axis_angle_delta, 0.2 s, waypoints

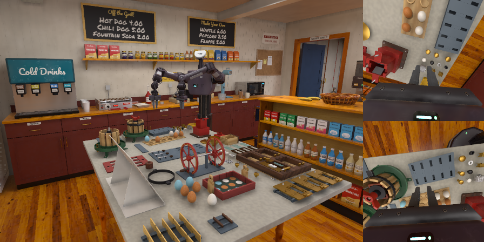R 598 -298 271, 0 0 -100, -78 63 0, 18. L 478 -63 261, -1 0 -100, -36 -93 0, 18. Base. Camera 2503 787 621, -90 -38 -22, -39 92 -1

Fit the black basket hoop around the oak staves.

right position: 0.0 -0.1 0.0
left position: 0.0 -0.1 0.0
base: -0.7 4.0 -3.8
